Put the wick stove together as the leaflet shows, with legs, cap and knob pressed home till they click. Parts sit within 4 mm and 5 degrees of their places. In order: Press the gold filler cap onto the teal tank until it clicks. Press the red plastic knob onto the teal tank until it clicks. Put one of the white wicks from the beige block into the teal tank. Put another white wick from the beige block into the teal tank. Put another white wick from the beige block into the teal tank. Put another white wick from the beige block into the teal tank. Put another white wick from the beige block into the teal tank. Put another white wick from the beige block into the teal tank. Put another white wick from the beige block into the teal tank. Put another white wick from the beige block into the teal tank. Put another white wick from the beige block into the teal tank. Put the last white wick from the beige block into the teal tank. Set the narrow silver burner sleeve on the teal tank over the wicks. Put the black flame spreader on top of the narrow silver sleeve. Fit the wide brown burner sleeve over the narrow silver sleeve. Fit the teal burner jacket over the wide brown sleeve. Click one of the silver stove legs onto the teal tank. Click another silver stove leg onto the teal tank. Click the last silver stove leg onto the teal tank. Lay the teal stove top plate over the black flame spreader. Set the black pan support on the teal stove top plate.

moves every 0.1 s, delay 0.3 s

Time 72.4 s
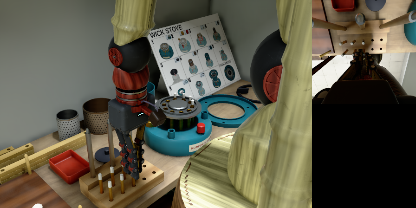C528 R488620398500600500571500570007e514451379

R506467506
R513467518
R519469530500501499500
R525473538500502499500
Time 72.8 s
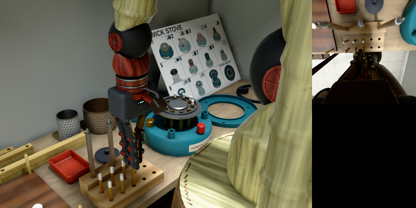C528 R489611398499600500571500570006e522446373

R528477541501502499500
R529480542501502499500
R529482542501502499500
R530484543
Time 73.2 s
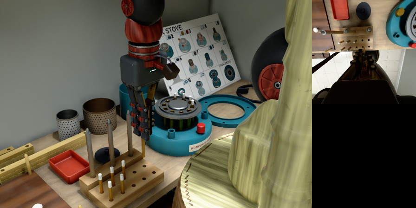C528 R496599409499600499572502569006e534440369

R530486543501501499500
R530488544501502499500
R530490543
R529493541501502499500
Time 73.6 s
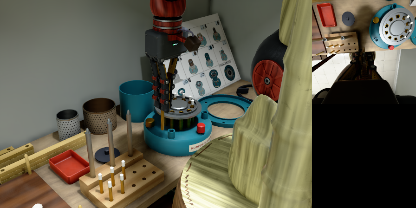C528 R508591427498600499574502567006e539439372

R526496538502502499500
R519501527
R512505516
R505504506
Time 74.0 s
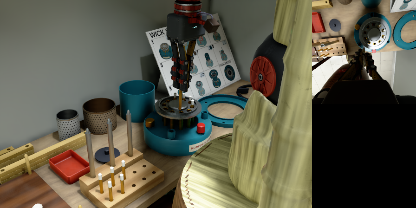C528 R520587446497600499576502565006e542440379

hold
hold
hold
hold
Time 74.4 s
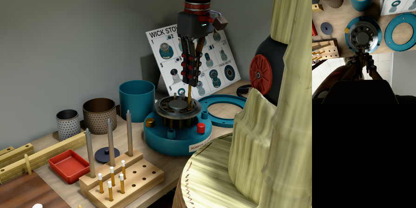C528 R525589454498600500576501565006e542442385

R501499500
R501502499
R501508498
R501511498
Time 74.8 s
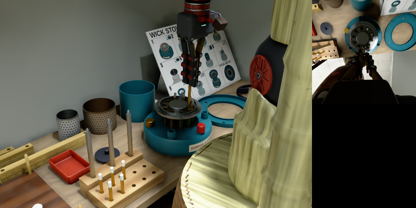C528 R525589454498600501576501565006e542442385

R501509498
R500507498
R500508498
R500513499
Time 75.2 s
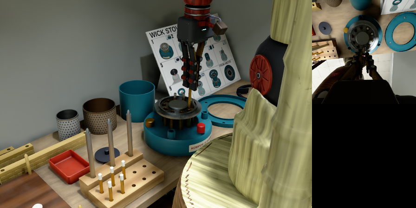C528 R526591454498600500576501565006e542443388

R500522499
R500526499
R501524498
R501515499501500500510
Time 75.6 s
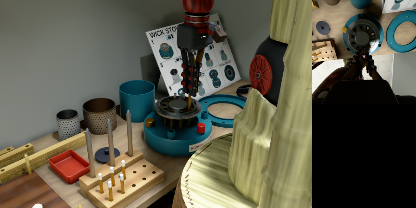C528 R526597454499600500576501565006e541445391

R501506499501500500507
hold
hold
hold
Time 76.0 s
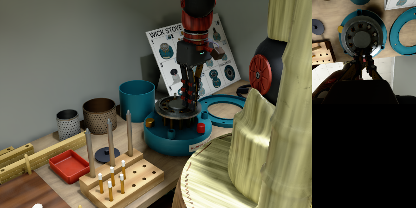C528 R526607454499600500576501565006e539450399

R500499499
hold
hold
R500498498
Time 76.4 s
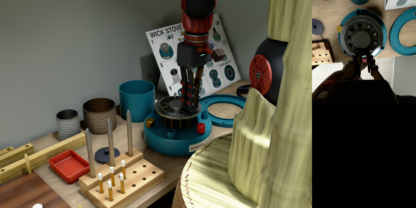C528 R526608454499600501576501565014e539450399

hold
hold
R500498499
hold
hold
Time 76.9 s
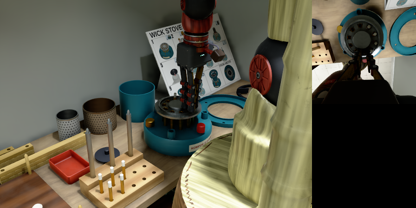C528 R526608454499600501576500565014e539450399

R500498498
hold
R500498498
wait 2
R500487498500500500504
R498475497
R493468490500501500500
R486468481499502500500
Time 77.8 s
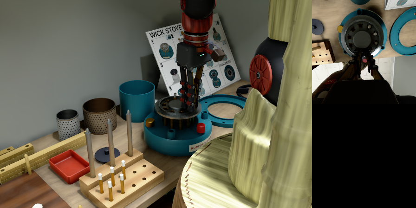C528 R526607454499600501576500565014e539450399

R477470473499503500500
R471474467499504500500
R468478463500504500500
R467481461499503500500
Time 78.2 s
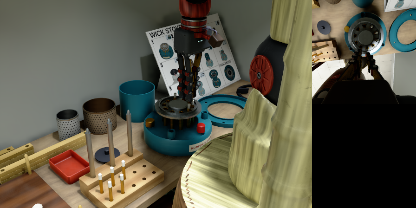C528 R522596450499600501577501564015e540444387

R466484460499504500500
R466486460499504501500
R466489460498504501500
R466492460498504501500
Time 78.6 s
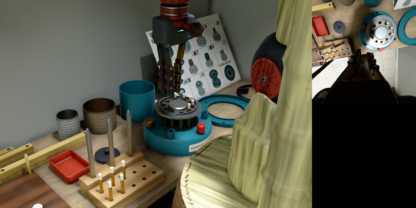C528 R509586435500600501580499559018e540439372

R465498460498504501500
R467503462498504501500
R475511469498503501500
R483520478499502501500
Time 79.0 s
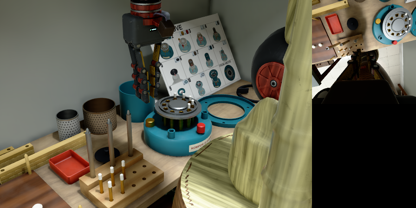C528 R494582418501600501584499554018e541437362

R491531488
R497540496
R501545500
R502545500
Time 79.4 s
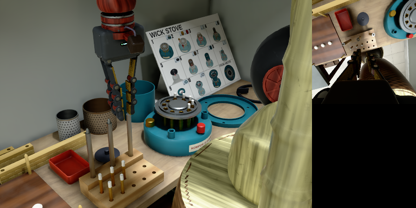C528 R483586405501600501586498550018e536438362

R502536499
R502524499
R502511500500500501500
hold
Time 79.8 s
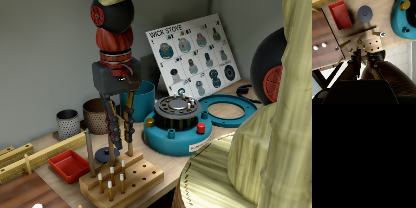C528 R482605404501600500587499550018e522445373

hold
hold
hold
hold
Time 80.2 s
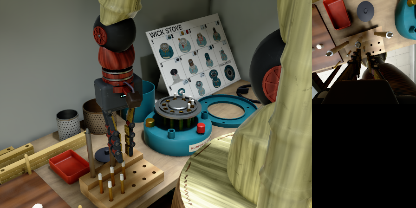C528 R482612403500600500587500550018e517448376

R502500501
hold
hold
hold
R501507501
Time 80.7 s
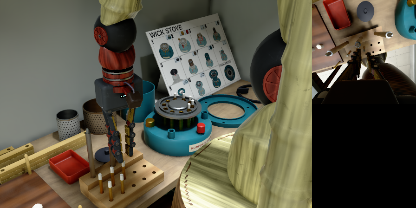C528 R482612404500600500587500550018e517448376

R501515501
R501517501
R501513500500500501482
R501507500
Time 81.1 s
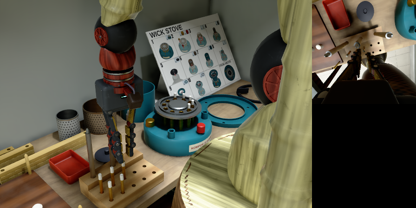C528 R482613404500600500587500550018e516449377

R502503500
hold
hold
R501498500
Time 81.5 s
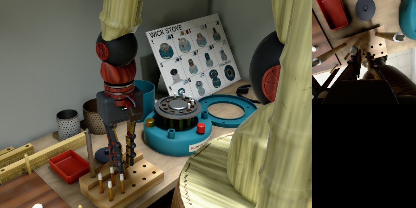C528 R482620404500600499587500550017e512453381

hold
hold
hold
R501487500
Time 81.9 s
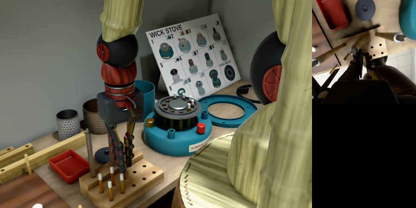C528 R482620404500600500587500550007e512453381

R501474500
R502463500
R502458500
R501453500
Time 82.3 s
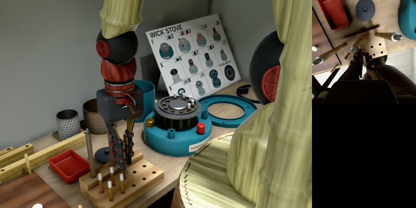C528 R482617404500600500587500550006e513452380

R502451501
R503456503500501499500
R506464508499502499500
R515473518499505500500
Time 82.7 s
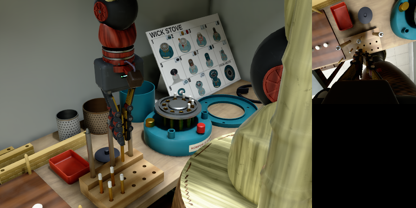C528 R482598404499600500587501550006e526443370

R524479530500508500500
R532486538501510499500
R535491541501511499500
R535496543501511499500
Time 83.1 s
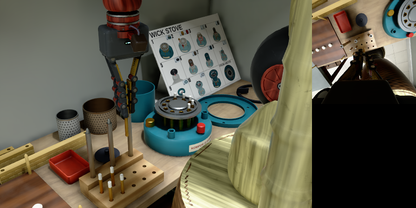C528 R486584409499600499589501545006e537437363

R535499543501511499500
R535502542501512499500
R535505541501512499500
R534508540502511499500
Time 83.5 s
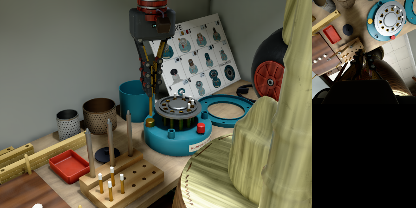C528 R498581425498600499595502533006e541437365

R531510536502509499500
R523511526501507499500
R513511515501505499500
R506507506
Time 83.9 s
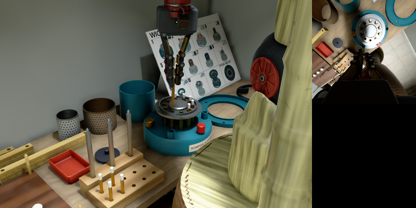C528 R514584445498600500599502515006e541439375

hold
hold
hold
hold
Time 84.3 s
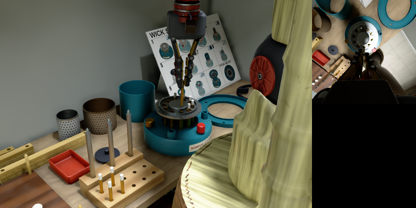C528 R519588451499600500600501509006e540441383

hold
R500499499
hold
R500498498
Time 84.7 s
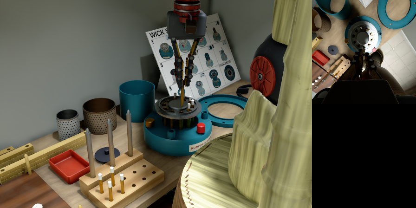C528 R519588451499600501600501509006e540441383

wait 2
R500499499
R500503499
R500509498
R500512498501500499500
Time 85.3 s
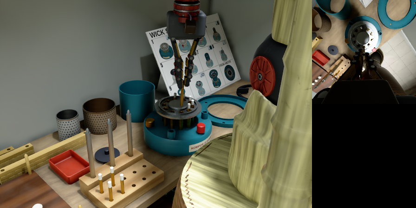C528 R519588450499600501600501509006e540441383

R500509499
R500507499
R500507499
R501513498
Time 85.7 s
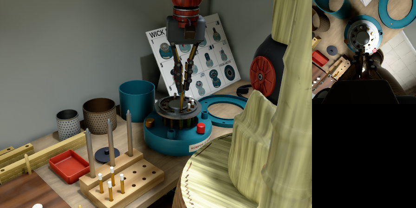C528 R519592450500600501600500509006e539443385

R500522498
R500526499
R500523500
R501516499500500501510
